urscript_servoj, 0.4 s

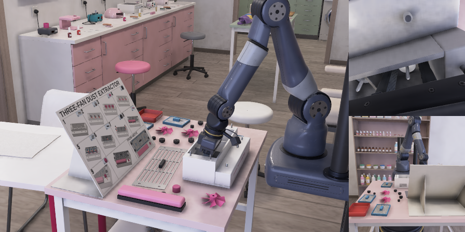R joints -35 34 116 -17 21 49, 365 186 33, 19 1 -98, -1 100 0, 40. Torso joints 505. Base. Camera -3 1469 718, 33 -87 -35, -93 -36 2
servoj([-0.6125, 0.5919, 2.0267, -0.2909, 0.3744, 0.8614])
rq_move(162)
set_torso([0.505])
set_base([0.000, 0.000, 0.0000])

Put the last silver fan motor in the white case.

servoj([-0.6195, 0.5602, 2.0219, -0.2880, 0.4142, 0.8617])
rq_move(152)
set_base([0.000, 0.000, 0.0001])
